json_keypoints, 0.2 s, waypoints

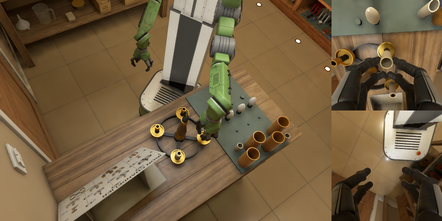R 172 -185 702, 0 0 -100, -8 100 0, 70, tips 18 -43 147, 18 43 147, -18 43 147, -18 -43 147. L 543 348 981, 0 -1 -100, 58 82 0, 22, tips 18 18 147, 18 -20 147, -18 -9 144, -18 9 144. Base. Camera 1074 333 2029, -46 -16 -88, -46 88 8
{"right": {"points": [172.0, -184.2, 821.8, 176.0, -229.5, 702.0, 168.6, -139.9, 701.6], "thumb": [18.4, -43.4, 146.9], "index": [18.4, 42.5, 146.8], "middle": [-18.4, 42.5, 146.8], "ring": [-18.4, -42.5, 146.8]}, "left": {"points": [542.3, 348.5, 1101.3, 554.9, 364.9, 981.3, 530.6, 330.5, 981.4], "thumb": [18.3, 18.2, 146.8], "index": [18.4, -19.9, 146.9], "middle": [-18.4, -8.6, 144.3], "ring": [-18.4, 8.9, 143.7]}, "base": [0.0, 0.0, 0.000]}

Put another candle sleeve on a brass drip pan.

{"right": {"points": [171.8, -184.3, 821.8, 175.7, -229.6, 702.0, 168.4, -139.9, 701.6], "thumb": [18.4, -43.2, 146.9], "index": [18.4, 42.9, 146.8], "middle": [-18.4, 42.9, 146.8], "ring": [-18.4, -42.9, 146.8]}, "left": {"points": [542.3, 348.4, 1097.1, 550.5, 358.6, 977.1, 535.1, 336.7, 977.2], "thumb": [18.3, 12.1, 144.8], "index": [18.4, -9.2, 143.8], "middle": [-18.4, -8.4, 144.4], "ring": [-18.4, 9.0, 143.6]}, "base": [0.0, 0.1, 0.000]}
